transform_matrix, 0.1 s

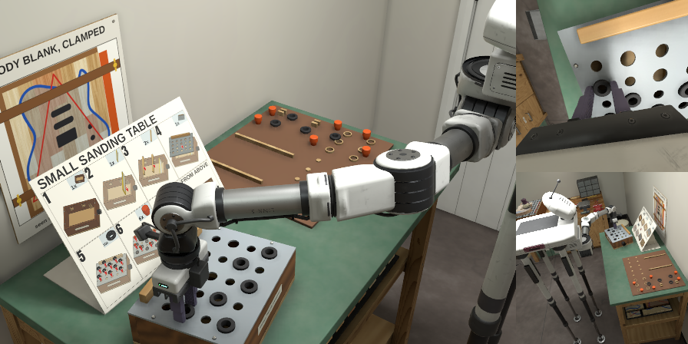R 547 587 959, 0 0 -100, 20 -98 0, 31. Base. Camera 19 1117 1758, 47 -68 -57, -82 -57 0
matrix: 0.980 0.200 0.005 0.547 0.200 -0.980 -0.004 0.587 0.004 0.005 -1.000 0.959; gripper: 0.031
base: 0.000 0.000 0.000

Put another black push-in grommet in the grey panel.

matrix: 0.980 0.200 0.003 0.547 0.200 -0.980 -0.006 0.587 0.002 0.006 -1.000 0.959; gripper: 0.046
